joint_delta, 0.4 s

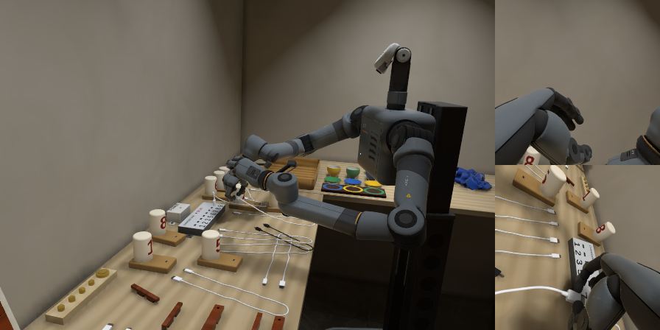R joints 49 38 -54 100 40 -74 24, 614 -59 96, 0 -24 -97, 80 58 -14, 3, tips 17 31 107, 25 58 109, 6 45 64, -14 42 57. L joints 13 52 -29 109 -21 5 120, 593 100 257, 32 -87 -36, -82 -7 -57, 34, tips 17 -22 124, 26 -72 124, 6 -72 125, -13 -40 67. Torso joints 695. Base. Camera 574 1329 607, 0 -97 -26, -100 0 3

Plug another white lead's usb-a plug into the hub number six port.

R440479474579224452776497t503510496i499489493m500500500r500499500 L500500500499500501500499t500500500i500500500m500500500r500500499 B500500500
